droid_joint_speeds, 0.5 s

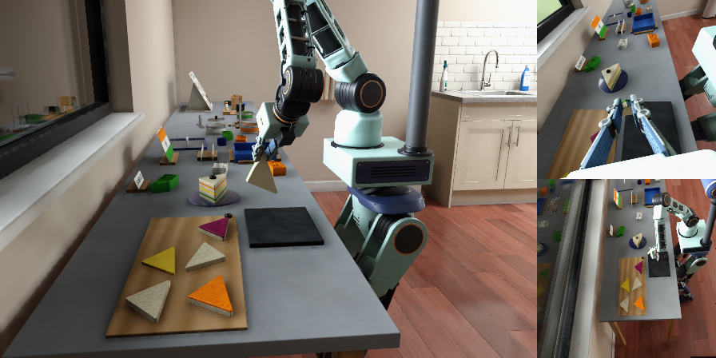R joints -16 37 49 116 -50 95 -9, 320 148 1024, 17 -75 -64, -98 -21 -1, 19. Torso joints 380. Base. Camera 477 1252 1270, -15 -95 -27, -99 15 0

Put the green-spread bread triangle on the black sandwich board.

[-0.14, 0.06, 0.06, 0.36, -0.37, -0.18, 0.05, 0.86, 0.000, 0.000, 0.000, 0.000]
